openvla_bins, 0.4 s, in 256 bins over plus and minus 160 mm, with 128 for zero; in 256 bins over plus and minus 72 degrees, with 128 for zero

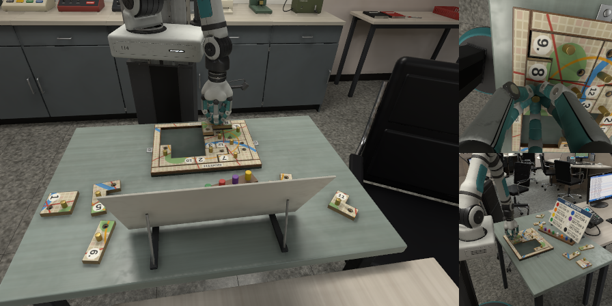R -45 -120 990, -4 81 59, -61 45 -65, 7, tips 0 -11 146, 10 -3 147, 7 10 147, -7 10 147, -11 -3 146. Base. Camera 568, 4 -79 -62

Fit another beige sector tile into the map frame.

127 137 134 128 128 128 0 128 128 128 128 128 128 128 128 128 128 128 128 128 128 128 128 128 128
